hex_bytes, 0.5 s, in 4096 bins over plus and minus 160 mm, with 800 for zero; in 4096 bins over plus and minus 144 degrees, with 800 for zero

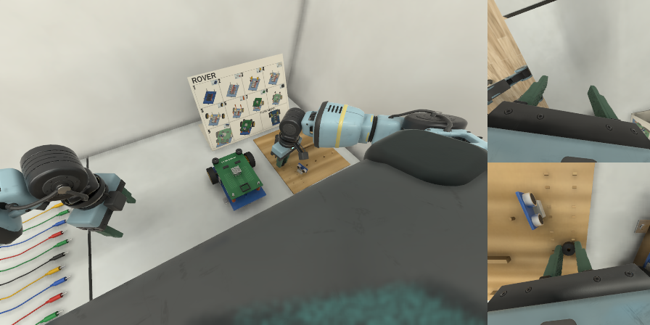R 155 596 438, 0 100 0, -76 0 -65, 23. L -308 459 165, 0 100 1, 1 -1 100, 78. Base. Camera 1370, 0 81 59, 100 0 0

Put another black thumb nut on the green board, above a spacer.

80085561C8008007E3FFF8008008008008008004AE800800800
